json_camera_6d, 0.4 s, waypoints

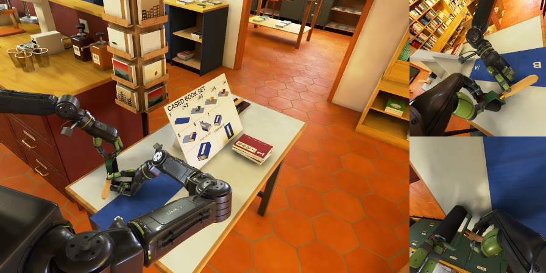R -341 162 949, -99 1 -12, -7 79 61, 14, tips 15 30 124, 24 59 125, 5 60 125, -10 43 56, -22 41 51. L -352 66 966, -8 79 61, -99 2 -15, 13, tips 17 -34 123, 23 -63 125, 7 -61 124, -10 -43 56, -22 -42 51. Base. Camera 778, 7 -79 -61
{"right": {"position": [-0.341, 0.162, 0.949], "rotation": [-0.105, -0.615, 0.782, -0.066, 0.788, 0.612], "gripper": 0.014, "thumb": [0.015, 0.030, 0.124], "index": [0.024, 0.059, 0.125], "middle": [0.005, 0.060, 0.125], "ring": [-0.010, 0.043, 0.056], "little": [-0.022, 0.041, 0.051]}, "left": {"position": [-0.352, 0.066, 0.966], "rotation": [0.127, 0.615, -0.778, -0.989, 0.018, -0.146], "gripper": 0.013, "thumb": [0.017, -0.034, 0.123], "index": [0.023, -0.063, 0.125], "middle": [0.007, -0.061, 0.124], "ring": [-0.010, -0.043, 0.056], "little": [-0.022, -0.042, 0.051]}, "base": [0.000, 0.000, 0.000]}

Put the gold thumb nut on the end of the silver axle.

{"right": {"position": [-0.341, 0.164, 0.949], "rotation": [-0.108, -0.616, 0.781, -0.069, 0.788, 0.612], "gripper": 0.000, "thumb": [0.015, 0.060, 0.112], "index": [0.021, 0.043, 0.119], "middle": [0.006, 0.047, 0.118], "ring": [-0.010, 0.043, 0.056], "little": [-0.021, 0.041, 0.051]}, "left": {"position": [-0.351, 0.068, 0.969], "rotation": [-0.517, 0.491, -0.701, -0.853, -0.362, 0.376], "gripper": 0.000, "thumb": [0.017, -0.051, 0.117], "index": [0.022, -0.054, 0.122], "middle": [0.007, -0.055, 0.122], "ring": [-0.010, -0.043, 0.056], "little": [-0.022, -0.042, 0.051]}, "base": [0.000, 0.000, 0.000]}
